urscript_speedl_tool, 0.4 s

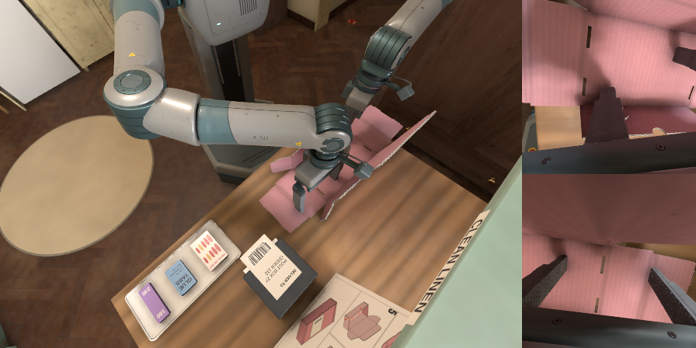R 114 618 251, 5 100 -6, -74 0 -67, 126. L 200 611 424, -18 97 -18, -50 -24 -83, 0. Base. Camera 633, -5 89 44, 100 6 0

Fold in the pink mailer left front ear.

speedl(in_tool([0.000, 0.000, 0.000, 0.00, 0.00, 0.00]), a=5) # right
rq_move(4) # right
speedl(in_tool([0.020, -0.002, -0.016, -0.07, 0.02, 0.03]), a=5) # left
rq_move(255) # left
set_base([0.000, 0.000, 0.000])
